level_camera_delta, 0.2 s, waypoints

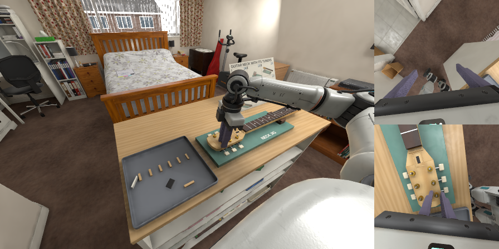R 152 402 387, 0 100 0, 11 0 -99, 24. L -470 265 51, 0 100 0, 17 0 99, 128. Base. Camera 466, 0 62 78, 100 0 0

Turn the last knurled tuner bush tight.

R500499500500442500506 L500500500
